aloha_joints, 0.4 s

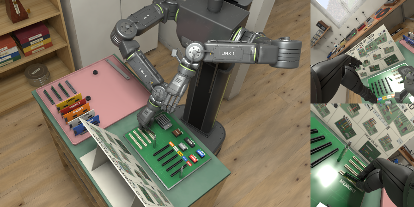R joints 96 10 -118 95 61 -71 111, 517 10 54, -10 2 -99, 96 -26 -10, 4, tips 12 29 104, 20 44 106, 5 46 105, -8 35 50, -18 34 46. L joints 136 37 -118 111 89 -67 73, 515 114 330, 0 0 -100, -100 0 0, 81, tips 13 10 103, 18 -89 104, 3 -90 105, -11 -90 102, -24 -88 86. Torso joints 756. Base. Camera 1150 473 1202, -52 -35 -78, -61 79 4
[2.378, 0.638, -2.051, 1.942, 1.555, -1.168, 1.275, 1.00, 0.013, 0.010, 0.103, 0.018, -0.089, 0.104, 0.003, -0.090, 0.105, -0.011, -0.090, 0.102, -0.024, -0.088, 0.086, 1.671, 0.170, -2.058, 1.664, 1.064, -1.244, 1.945, 0.04, 0.012, 0.029, 0.104, 0.020, 0.044, 0.106, 0.005, 0.046, 0.105, -0.008, 0.035, 0.050, -0.018, 0.034, 0.046, 0.756, 0.000, 0.000, 0.000]

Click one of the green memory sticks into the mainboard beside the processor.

[2.378, 0.639, -2.051, 1.943, 1.554, -1.167, 1.275, 1.00, 0.013, 0.010, 0.103, 0.018, -0.089, 0.104, 0.003, -0.090, 0.105, -0.011, -0.090, 0.102, -0.024, -0.088, 0.086, 1.656, 0.141, -2.048, 1.633, 1.061, -1.246, 1.945, 0.00, 0.015, 0.035, 0.103, 0.020, 0.043, 0.105, 0.005, 0.045, 0.104, -0.008, 0.035, 0.050, -0.018, 0.034, 0.046, 0.757, 0.000, 0.000, 0.000]
